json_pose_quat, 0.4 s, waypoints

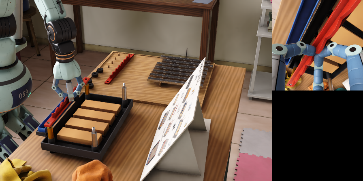R 393 -209 897, 3 -1 -100, 100 5 3, 1, tips 0 -11 132, 6 5 131, -4 5 131. Base. Camera 1010 -1247 1585, -30 82 -48, 94 33 -1
{"arm": {"position": [0.393, -0.209, 0.897], "rotation": [0.016, 0.689, 0.725, 0.008], "gripper": 0.001, "thumb": [0.000, -0.011, 0.132], "index": [0.006, 0.005, 0.131], "middle": [-0.004, 0.005, 0.131]}, "base": [0.000, 0.000, 0.000]}

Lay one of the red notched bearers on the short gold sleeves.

{"arm": {"position": [0.394, -0.210, 0.893], "rotation": [0.017, 0.688, 0.725, 0.008], "gripper": 0.012, "thumb": [0.000, 0.007, 0.117], "index": [-0.014, -0.008, 0.108], "middle": [0.017, -0.010, 0.106]}}
